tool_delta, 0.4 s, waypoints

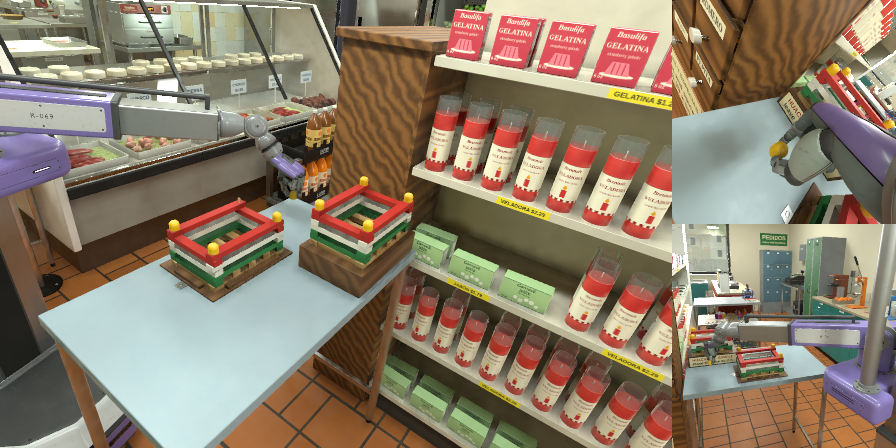R -83 551 1111, 1 100 0, 99 -1 -14, 2, tips 15 32 122, 16 66 123, 7 32 75, -8 29 68, -16 30 59. Base. Camera 656, 5 50 86, 100 -9 0

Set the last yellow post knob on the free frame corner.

R436428453501500500498t502513496i502486497m500500497r500500495l500501499 B500500500
